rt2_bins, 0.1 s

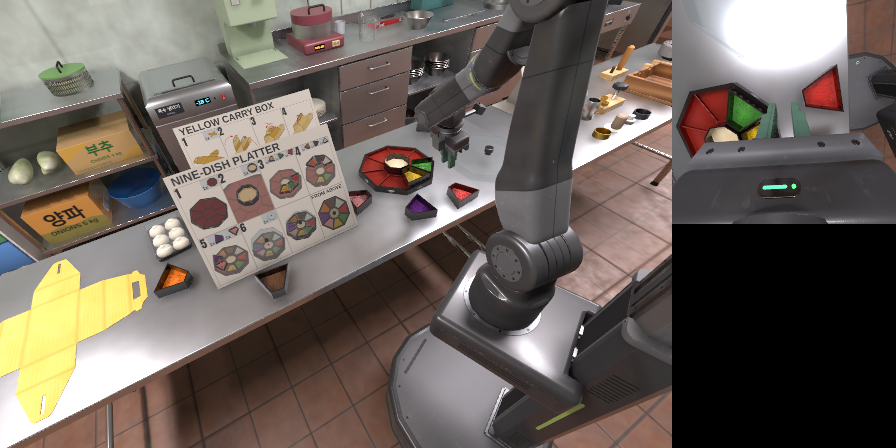R 351 -301 104, -6 -24 -97, -89 46 -6, 20. Base. Camera 95 496 670, 47 -51 -72, -78 -63 -7

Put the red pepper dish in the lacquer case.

0 112 136 126 127 133 139 209 128 128 128
